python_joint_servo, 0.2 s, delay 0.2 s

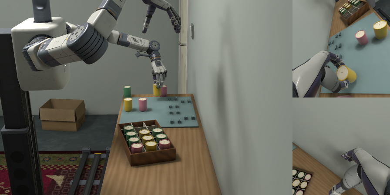R joints 112 52 -67 102 -97 103 -132, 520 -246 549, 0 0 -100, 100 0 0, 96, tips 15 -12 123, 21 106 124, 4 106 125, -13 107 122, -28 104 102. L joints 72 59 -91 51 133 -71 -97, 564 467 104, 0 0 -100, -27 96 0, 40, tips 15 -18 124, 24 -74 126, 6 -73 125, -10 -40 63, -21 -39 57. Torso joints 785. Base. Camera 393 -1598 786, 5 94 -34, 100 -6 -2
right.servo_j([1.946, 0.903, -1.164, 1.787, -1.695, 1.792, -2.306])
right.gripper.move(0.096)
right.move_thumb(0.015, -0.012, 0.123)
right.move_index(0.021, 0.106, 0.124)
right.move_middle(0.004, 0.106, 0.125)
right.move_ring(-0.013, 0.107, 0.122)
right.move_little(-0.028, 0.104, 0.102)
left.servo_j([1.251, 1.027, -1.596, 0.883, 2.322, -1.232, -1.689])
left.gripper.move(0.040)
left.move_thumb(0.015, -0.018, 0.124)
left.move_index(0.024, -0.074, 0.126)
left.move_middle(0.006, -0.073, 0.125)
left.move_ring(-0.010, -0.040, 0.063)
left.move_little(-0.021, -0.039, 0.057)
torso.move(0.785)
base.move(0.000, 0.000, 0.000)

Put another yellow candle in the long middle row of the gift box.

left.servo_j([1.351, 1.180, -1.618, 1.367, 2.172, -1.021, -1.263])
left.gripper.move(0.025)
left.move_thumb(0.016, -0.031, 0.122)
left.move_index(0.023, -0.066, 0.124)
left.move_middle(0.006, -0.066, 0.123)
left.move_ring(-0.010, -0.040, 0.059)
left.move_little(-0.021, -0.040, 0.053)
